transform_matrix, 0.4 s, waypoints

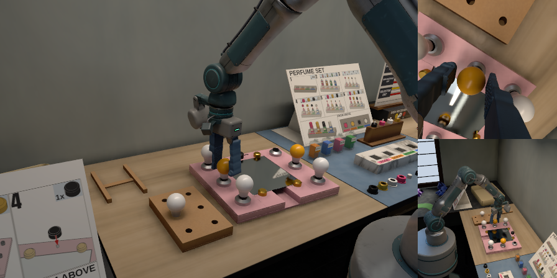R 553 183 77, 0 0 -100, 95 31 0, 54. Base. Camera -196 572 514, 83 -40 -39, -42 -91 4
matrix: -0.311 0.951 -0.004 0.553 0.951 0.311 0.003 0.183 0.004 -0.003 -1.000 0.077; gripper: 0.054
base: 0.000 0.000 0.000

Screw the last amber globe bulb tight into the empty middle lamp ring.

matrix: -0.579 0.816 0.003 0.547 0.816 0.578 0.005 0.188 0.003 0.005 -1.000 0.077; gripper: 0.034
